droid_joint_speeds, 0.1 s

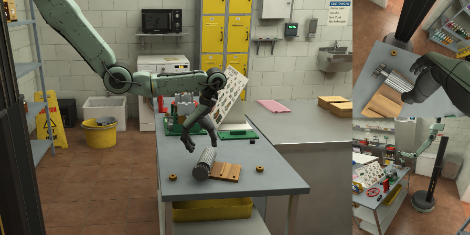R joints 3 30 65 7 -111 -159, 615 -32 952, 31 -12 -94, -87 37 -34, 74, tips 19 10 149, 27 103 150, 5 103 150, -17 103 145. Torso joints 838. Base. Camera 394 -1122 1460, 10 94 -33, 99 -11 0

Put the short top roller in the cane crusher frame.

[0.06, 0.08, -0.49, -0.11, 0.39, -0.13, 0.36, 0.000, 0.000, 0.000, 0.000, 0.000, 0.000, 0.000, 0.000, 0.000, 0.000, 0.000, 0.000, -0.001, 0.000, 0.000, 0.00]
